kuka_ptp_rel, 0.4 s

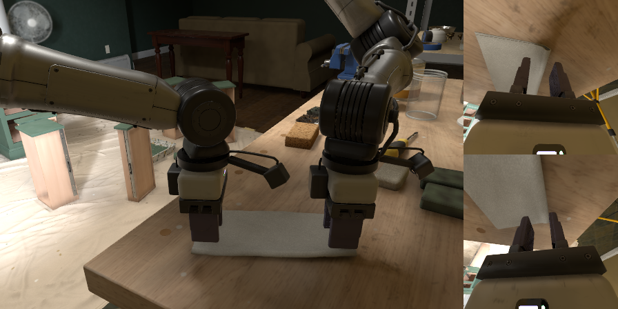R joints 62 12 -107 94 -121 72 -155, 382 21 925, 0 0 -100, 92 -39 1, 29. L joints 31 34 -56 96 44 -88 -65, 456 195 926, 1 -1 -100, 92 -39 1, 35. Torso joints 544. Base. Camera 815 -77 1240, -87 27 -42, 31 95 -2

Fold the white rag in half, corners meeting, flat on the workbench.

R: PTP_REL {A1 4.33, A2 4.16, A3 1.40, A4 13.71, A5 1.80, A6 5.73, A7 6.69}
R: GRIP(86.8)
L: PTP_REL {A1 1.33, A2 6.31, A3 3.41, A4 9.13, A5 5.35, A6 -5.56, A7 1.13}
L: GRIP(87.9)
